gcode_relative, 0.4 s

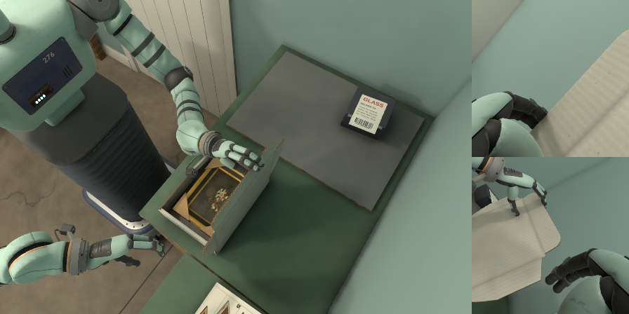R 592 -182 231, 52 21 -83, 49 72 49, 58, tips 13 4 105, 18 74 105, 4 74 105. L 669 89 248, 98 1 -20, -20 0 -98, 59, tips 12 -5 105, 18 -79 105, 3 -75 105. Base. Camera 836 -151 925, -29 33 -90, 81 58 -5

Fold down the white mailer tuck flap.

T1 G91 G1 X18.0 Y14.7 Z7.3 A-9.0 B-6.3 C27.0 S57.6
T2 G91 G1 X-21.0 Y-0.7 Z-17.1 A0.1 B-1.1 C-0.1 S57.0
T2 M100 (index) 0.1 1.6 0.3
T2 M100 (middle) -0.1 -1.1 -0.1
